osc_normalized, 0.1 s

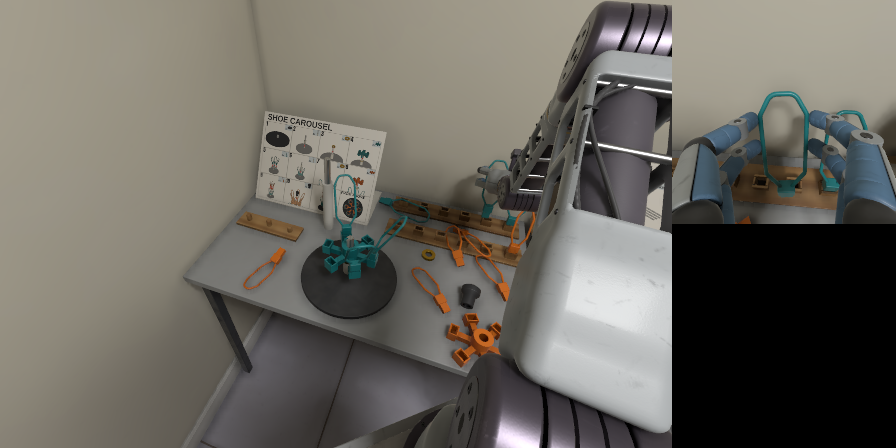R 832 -540 142, 74 -52 -43, -57 -82 2, 54, tips 18 -35 146, 18 35 146, -18 35 147, -18 -35 147. Base. Head -19 44. Camera 252 163 698, 68 -23 -69, -32 -95 0

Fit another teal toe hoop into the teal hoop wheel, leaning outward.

[-0.018, 0.141, 0.051, -0.013, 0.011, 0.112, 0.37, 0.000, 0.000, 0.000, 0.000, 0.000, 0.000, 0.000, 0.000, 0.000, 0.000, 0.000, 0.000, 0.000, 0.000, 0.000, 0.000, 0.000]
